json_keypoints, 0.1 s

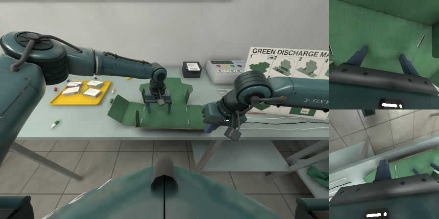R 351 -163 83, 13 16 -98, 4 99 17, 0. L 508 28 18, 0 0 -100, 4 100 0, 90. Base. Head 0 46. Camera 110 0 439, 70 0 -72, 0 -100 0
{"right": {"points": [335.5, -182.1, 200.5, 350.2, -172.7, 81.4, 351.0, -153.0, 84.7]}, "left": {"points": [508.1, 28.3, 138.2, 510.1, 82.8, 18.0, 505.9, -27.2, 18.5]}, "base": [0.0, 0.0, 0.000], "head": [-0.001, 0.801]}

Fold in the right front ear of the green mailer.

{"right": {"points": [335.1, -173.6, 161.8, 349.2, -164.9, 42.5, 350.1, -144.4, 45.9]}, "left": {"points": [508.7, 28.3, 124.7, 511.1, 82.4, 4.3, 506.8, -27.6, 5.1]}, "base": [0.0, -0.2, 0.000]}
